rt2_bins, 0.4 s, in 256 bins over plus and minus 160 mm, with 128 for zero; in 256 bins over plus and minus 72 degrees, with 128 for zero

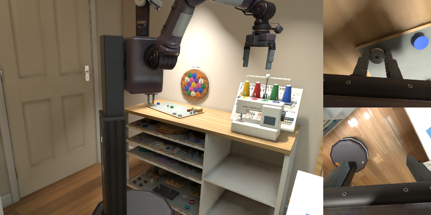R 400 -432 1201, 0 0 -100, 0 -100 0, 110. L 354 650 799, 0 1 -100, 99 -12 0, 29. Base. Camera -325 -1124 1251, 39 88 -25, 92 -40 3

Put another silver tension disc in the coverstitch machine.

0 128 128 128 128 128 128 0 135 118 196 128 128 128 200 128 128 128
